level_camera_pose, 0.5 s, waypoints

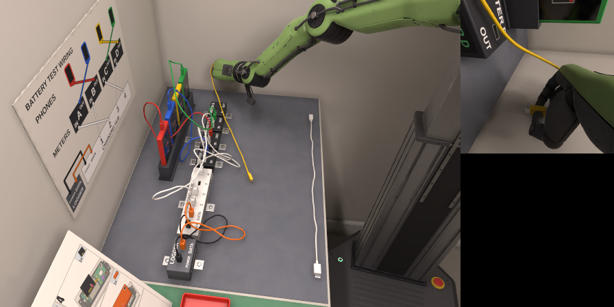R -12 755 1089, 9 56 82, -98 -8 16, 0, tips 17 36 106, 19 55 108, 7 44 65, -10 42 58. Base. Camera 824, 0 73 69, 100 0 0
R497689522509556582402492516000t500500500i500500500m500500500r500500500 B500500500

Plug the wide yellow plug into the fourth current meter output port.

R497689521508556583402491516000t504521487i504481486m500500498r500501499
